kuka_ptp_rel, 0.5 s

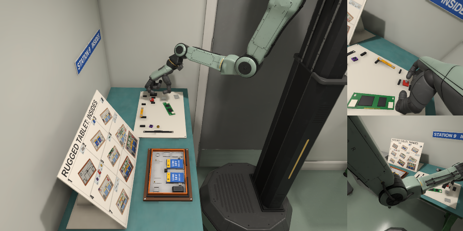R joints 36 8 83 28 -67 -35, 559 -204 53, -1 17 -99, 100 -4 -1, 26, tips 22 25 128, 22 87 130, 8 53 90, -14 48 80. Torso joints 792. Camera 526 906 761, -4 -79 -61, -100 3 3

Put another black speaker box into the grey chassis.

PTP_REL {A1 6.25, A2 8.24, A3 -14.26, A4 3.65, A5 3.34, A6 -9.72}
GRIP(25.4)
